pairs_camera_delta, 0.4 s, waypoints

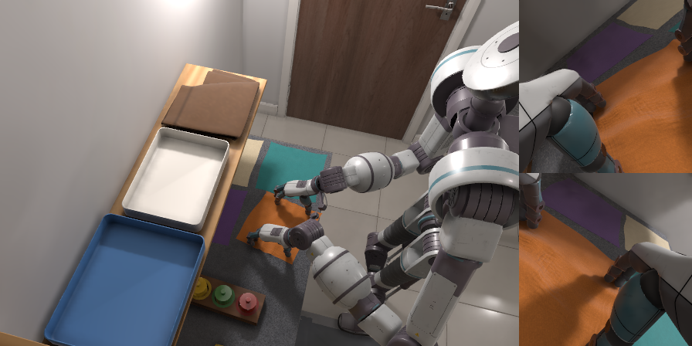R 129 127 1757, -6 58 82, -92 -35 18, 104, tips 21 -6 153, 30 118 155, 6 121 155. L 42 268 1653, -5 58 81, 92 34 -19, 113, tips 21 9 153, 30 -123 155, 6 -126 154. Base. Camera 1522, 4 -58 -82

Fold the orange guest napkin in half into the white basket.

R: position x=+0 y=-8 z=-10 rotation rx=+0.2 ry=-0.3 rz=+0.2 grip=+3 thumb thumb_x=+1 thumb_y=+0 thumb_z=+0 index index_x=+0 index_y=+4 index_z=+0 middle middle_x=+0 middle_y=+1 middle_z=+0 | L: position x=+0 y=-7 z=-10 rotation rx=+0.0 ry=+0.1 rz=-0.1 grip=+2 thumb thumb_x=+0 thumb_y=+2 thumb_z=+0 index index_x=+0 index_y=-3 index_z=+0 middle middle_x=+0 middle_y=+1 middle_z=+0 | base forward=+0 left=+0 turn_left=+0.0
